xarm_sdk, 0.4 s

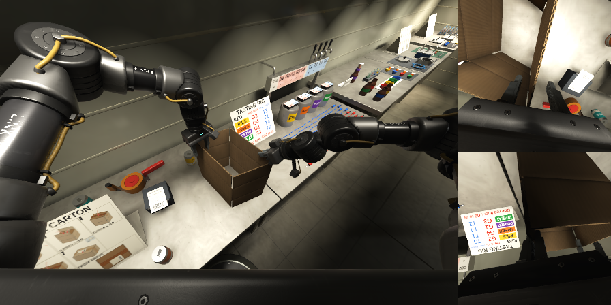R 531 -138 297, 50 45 -74, -67 74 0, 3. L 556 120 293, -1 0 -100, -67 75 1, 50. Base. Head 0 50. Camera 126 1 787, 64 0 -77, 0 -100 0
right.set_servo_cartesian([531.4, -138.4, 297.4, 180.0, 42.3, -137.8])
right.set_gripper_position(23)
left.set_servo_cartesian([555.8, 120.2, 293.4, 179.7, -0.1, -138.2])
left.set_gripper_position(387)
base.move(0.0, 0.0, 0.0)
head.move(0.1, 50.0)

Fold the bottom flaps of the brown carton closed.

right.set_servo_cartesian([531.7, -139.5, 292.3, 179.7, 41.8, -137.8])
right.set_gripper_position(0)
left.set_servo_cartesian([556.9, 120.2, 282.6, 180.0, 0.3, -137.9])
left.set_gripper_position(0)
head.move(0.0, 50.0)
